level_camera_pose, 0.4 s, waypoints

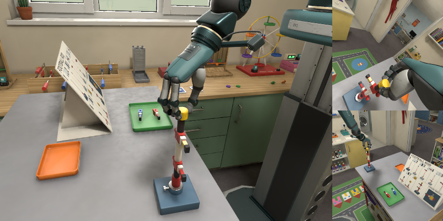R 42 222 418, 0 100 0, -84 0 -55, 19, tips 16 29 124, 25 62 125, 7 63 125. Base. Camera 1282, 2 47 88, 100 -4 0
R511555355500600500416500445019t500500500i500500500m500500500 B500500500

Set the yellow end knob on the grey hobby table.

R511552355500600500416500445004t501509498i498494498m500496498
